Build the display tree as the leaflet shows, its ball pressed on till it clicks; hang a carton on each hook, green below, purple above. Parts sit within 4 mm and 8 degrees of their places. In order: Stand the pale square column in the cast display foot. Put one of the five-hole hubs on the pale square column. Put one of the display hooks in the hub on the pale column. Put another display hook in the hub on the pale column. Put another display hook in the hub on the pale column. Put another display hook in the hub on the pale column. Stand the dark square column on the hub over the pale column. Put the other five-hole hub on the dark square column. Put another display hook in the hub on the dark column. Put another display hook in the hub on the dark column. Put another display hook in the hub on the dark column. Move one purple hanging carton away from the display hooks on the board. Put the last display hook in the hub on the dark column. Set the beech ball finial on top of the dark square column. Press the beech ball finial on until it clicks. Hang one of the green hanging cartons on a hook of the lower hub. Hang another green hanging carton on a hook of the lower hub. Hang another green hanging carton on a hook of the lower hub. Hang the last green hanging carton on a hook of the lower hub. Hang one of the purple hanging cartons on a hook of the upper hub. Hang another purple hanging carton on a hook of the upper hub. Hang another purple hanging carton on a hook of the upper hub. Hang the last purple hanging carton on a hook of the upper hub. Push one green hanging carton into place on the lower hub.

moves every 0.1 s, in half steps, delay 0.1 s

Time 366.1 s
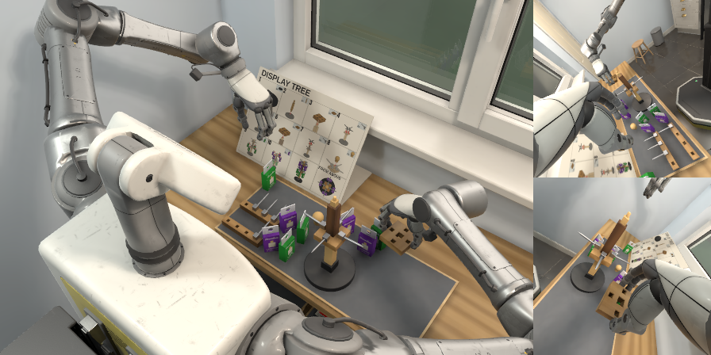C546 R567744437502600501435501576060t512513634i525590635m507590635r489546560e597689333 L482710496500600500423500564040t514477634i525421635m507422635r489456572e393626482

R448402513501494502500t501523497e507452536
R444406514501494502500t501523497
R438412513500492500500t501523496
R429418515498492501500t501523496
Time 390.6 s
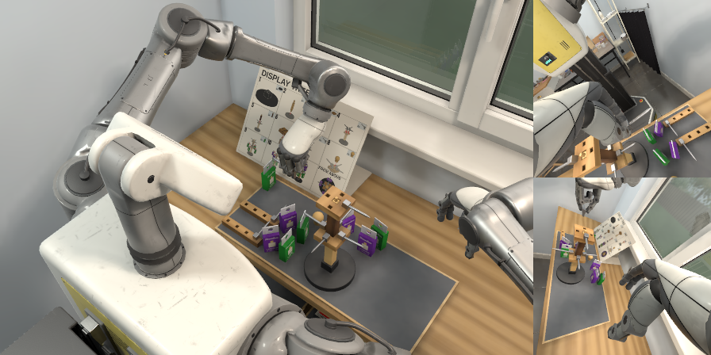C546 R586710410500600500482500598081t511502634i526599635m507600635r489543571e601663297 L506716465499600508560495580002t516462634i517437636m507451568r489454560e447635484

L526466462499436496500t501487496e479484502
L526474462499436496500t501487496
L527480464500436497500t501487496
L527486464500436497500t501487496
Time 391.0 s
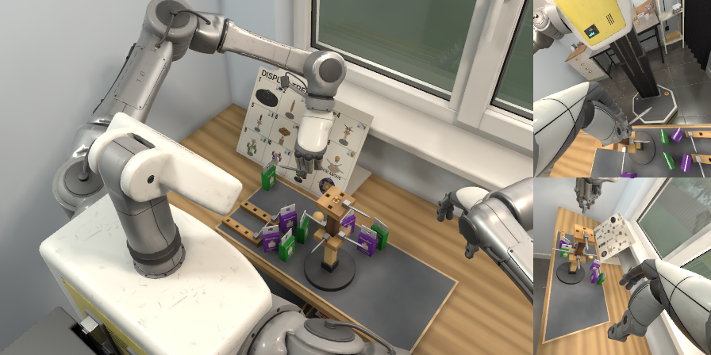C546 R586710410500600500482500598081t511502634i526599635m507600635r489543571e601663297 L513709458496600508516493598002t516462634i517437636m507451568r489454560e442631484

L526492462502436496500t501487496
L527498461502436496500t501487496
L527502461500436494500t501487496
L526506462500436494500t501487496
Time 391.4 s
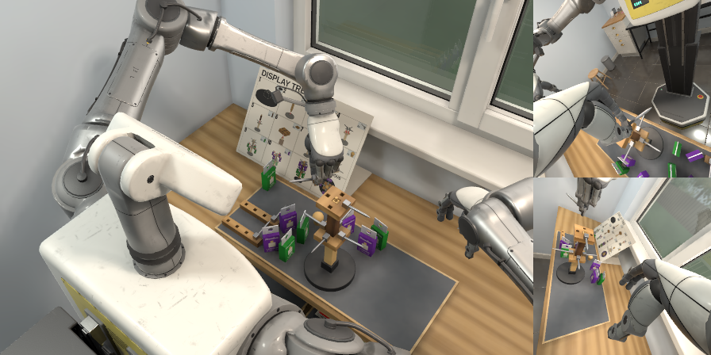C546 R586710410500600500482500598081t511502634i526599635m507600635r489543571e601663298 L519707450494599508470491595002t516462634i517437636m507451568r489454560e438627484

L524508464502438496500t501487496
L521518469502446496500t501487496
L515528477499460496500t501487496
L508520488499478496500t501487496
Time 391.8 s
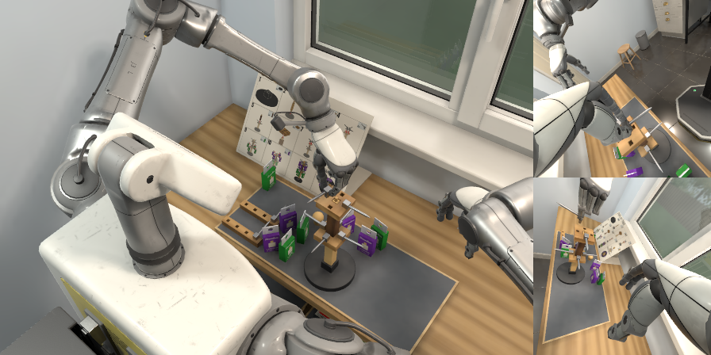C546 R586710410500600500482500598081t511502634i526599635m507600635r489543571e601663298 L525711442492600506429490570002t516462634i517437636m507451568r489454560e440620481

L500508497500492497500t501487496
Lt501487496
Lt501487496
Lt501487496
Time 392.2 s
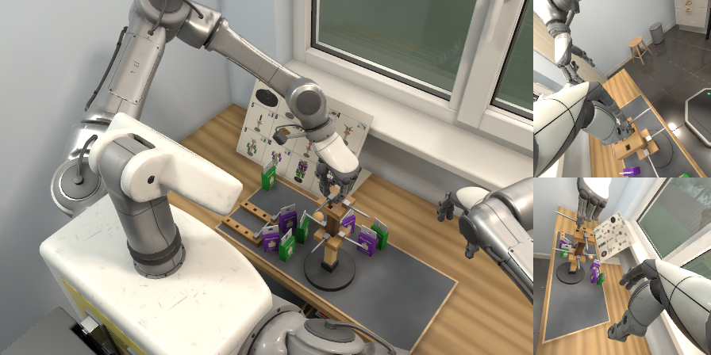C546 R586710410500600500482500598081t511502634i526599635m507600635r489543571e601663298 L526713441493600505425491565002t516462634i517437636m507451568r489454560e440620481

Lt501487496
Lt501487496
Lt501487496
Lt501487496
L497500500t501487496
Lt501487496
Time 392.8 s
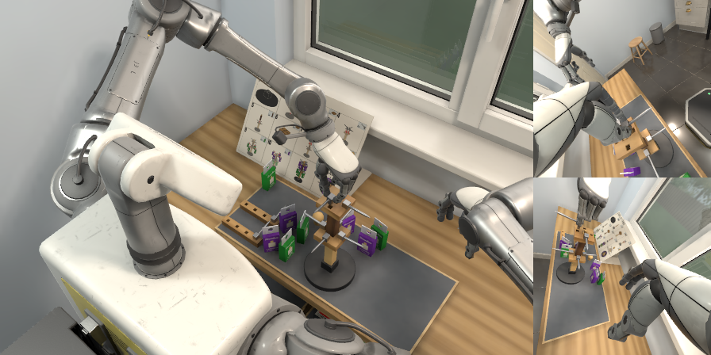C546 R586710410500600500482500598081t511502634i526599635m507600635r489543571e601663298 L526713441493600505425492565002t516462634i517437636m507451568r489454560e440620481

Lt501487496
Lt501487496
Lt501487496
L497500500500498500500t501487496
L497504500497496500500t501487496
L496508498497494500500t501487496
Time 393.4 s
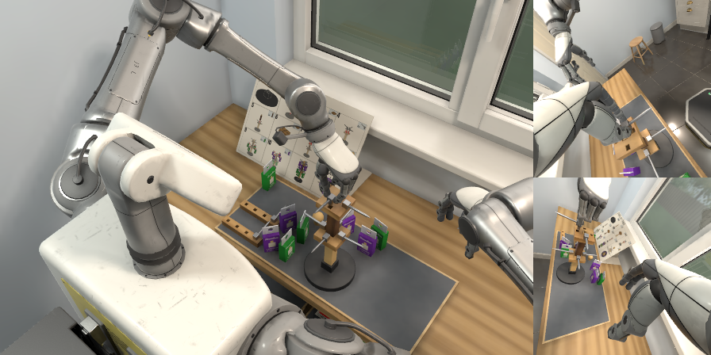C546 R586710410500600500482500598081t511502634i526599635m507600635r489543571e601663298 L526713441493600505424492564002t516462634i517437636m507451568r489454560e441620481

L494512500497496500500t501487496
L496518501t501487496
L496524501t501487496
L496522501t501487496
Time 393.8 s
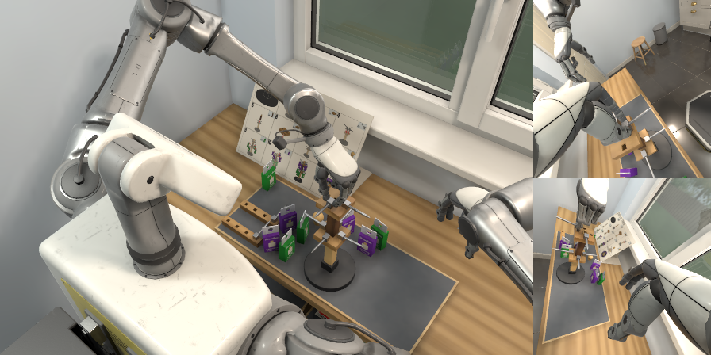C546 R586710410500600500482500598081t511502634i526599635m507600635r489543571e601663298 L526717441493600503423493563002t516462634i517437636m507451568r489454560e441622481

Lt501487496
Lt501487496
L496498498t501487496
Lt501487496
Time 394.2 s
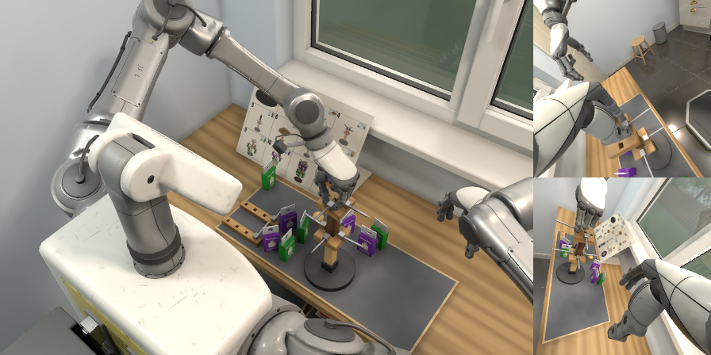C546 R586710410500600500482500598081t511502634i526599635m507600635r489543571e601663298 L526719441493600503423493563002t516462634i517437636m507451568r489454560e441624482

Lt501487496
Lt501490497i502510497
Lt500497499i500503499
L497496500t500501500i500499500
hold
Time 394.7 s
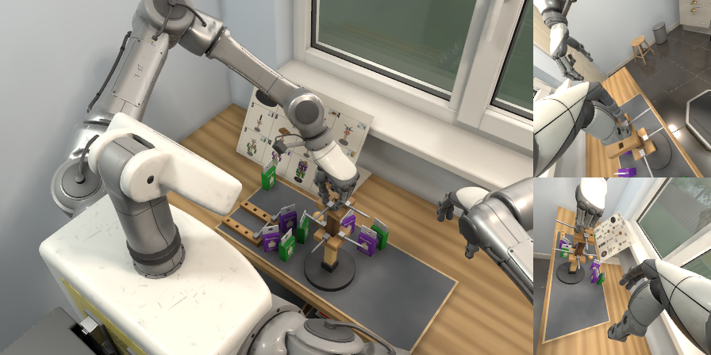C546 R586710410500600500482500598081t511502634i526599635m507600635r489543571e601663298 L526719441493600503423493563002t516463634i517437636m507451568r489454560e441624482

Lt500501500i500499500
hold
L497494500t500503500i500497500
L496476498t499503500i499496500
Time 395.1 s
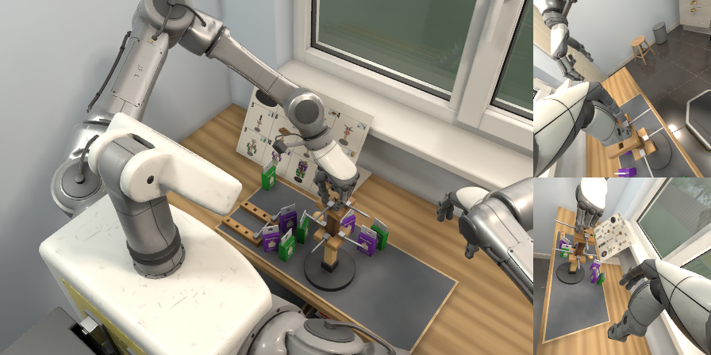C546 R586710410500600500482500598081t511502634i526599635m507600635r489543571e601663298 L526719441493600503423493563005t516464635i517435636m507451568r489454560e441624482

L492458499500502500500m500500501r500501501
L467464502503514503500m500502504r500502505
L441484505506528508500m500503506r500503507
L417510507508538512500i500501500m500501505r500502507
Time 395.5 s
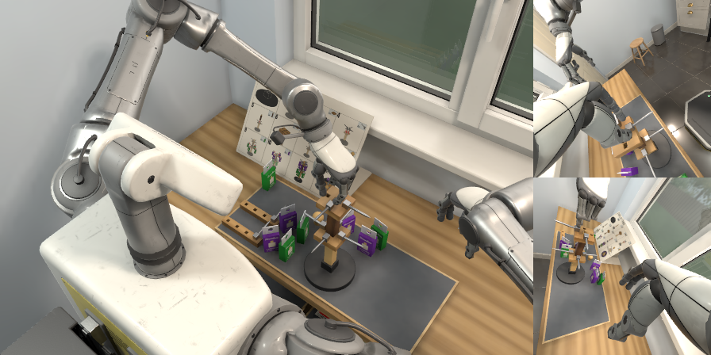C546 R586710410500600500482500598081t511502634i526599635m507600635r489543571e601663298 L522712441492600505427491568009t516467635i516431636m507453570r489455563e436620482

L403528509507546515500m500500504r500501506
L398536510509550516500r500500504
L396538510509550516500m500500502
L396540507509550516500m500500502e485504504
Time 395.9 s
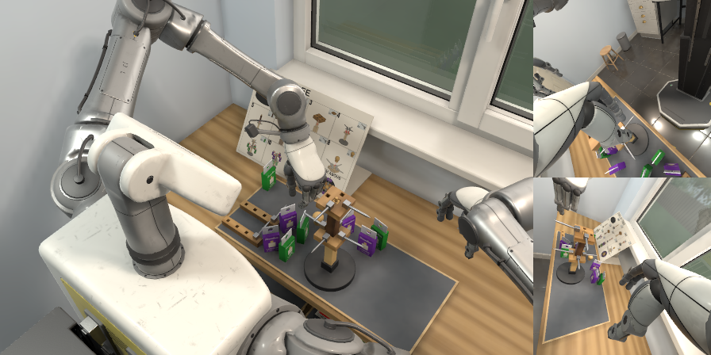C546 R586710410500600500482500598081t511502634i526599635m507600635r489543571e601663298 L504717443487598514451481585009t516467635i516432636m507453575r489457570e431622483

L397540508509550516500m500500502r500500501
L400540509511552517500m499500502
L401542510511554517500m499500502
L413542511511556519500m500500502
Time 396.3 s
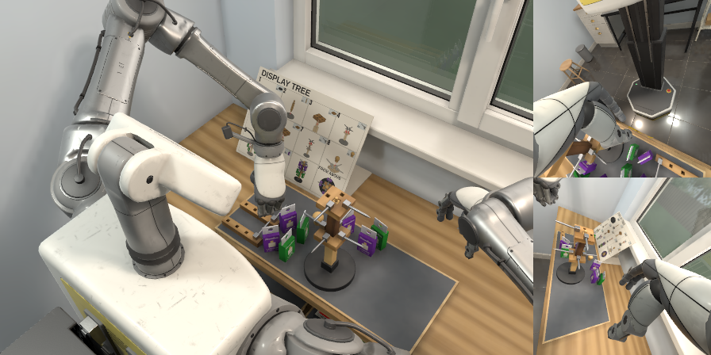C546 R586710410500600500482500598081t511502634i526599635m507600635r489543571e601663298 L480727446484595528493470595009t516467635i516432636m507454577r489457571e427623484

L424546512511556519500m500500502
L438546513511558519500m500499502
L445546515511558519500e547534502
L453544516513558518500e551540501
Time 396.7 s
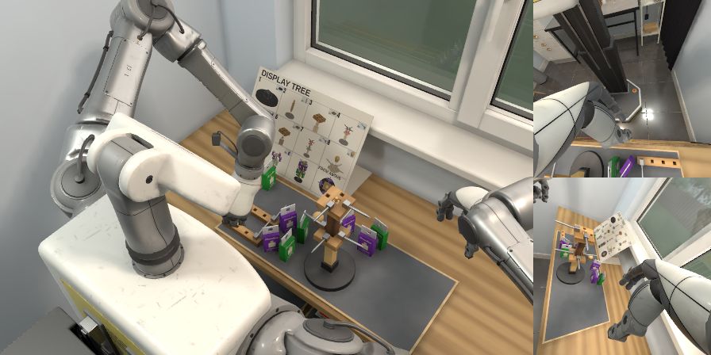C546 R586710410500600500482500598081t511502634i526599635m507600635r489543571e601663298 L466736449486591540532466588009t516467635i516432636m507453579r489457571e433625484

L459546516513558518500e563538497
L465546517513560518500e558548498
L473546518511560517500e557554493
L484546519511558517500e571548485
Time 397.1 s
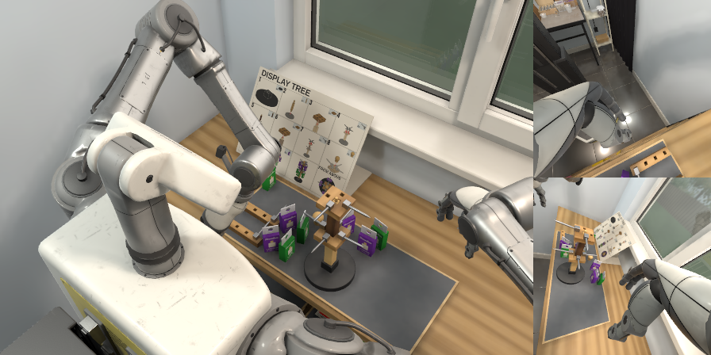C546 R586710410500600500482500598081t511502634i526599635m507600635r489543571e601663298 L458745454495585552570466563009t516467635i516432636m507453580r489457571e443634484

L493544519513558518500e566554486
L502544521513558518500e556564486
L512546524511558517500e564556477
L523546525511558517500e560556475
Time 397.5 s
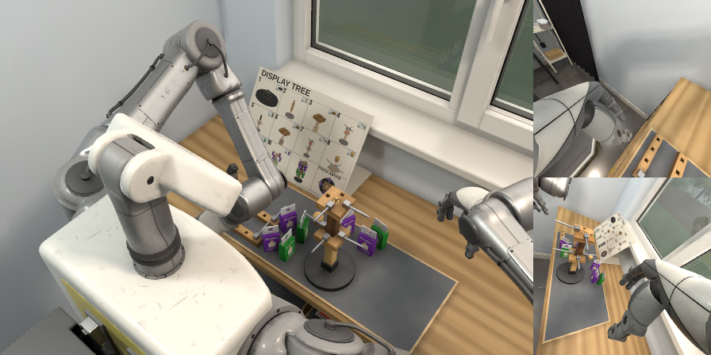C546 R586710410500600500482500598081t511502634i526599635m507600635r489543571e601663298 L458756459510581558595474519009t516467635i516432636m507453580r489457571e459648480

L533546524511558517500e549562477
Re501506504 L540546526511558517500e536564480
L547546528513560515500e530562480
L549544530513560515500e518558484
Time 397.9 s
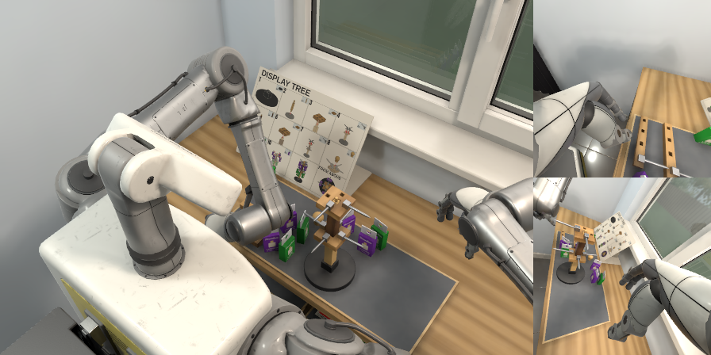C546 R586710410500600500482500598081t511502634i526599635m507600635r489543571e601663298 L465765464523579557597485481009t516467635i516432636m507453580r489457571e466658477

L546546527512558514500e521548482
L537552521509546511500e520548480
L527550514508534509500e502552490
L514532507505520506500e492538499
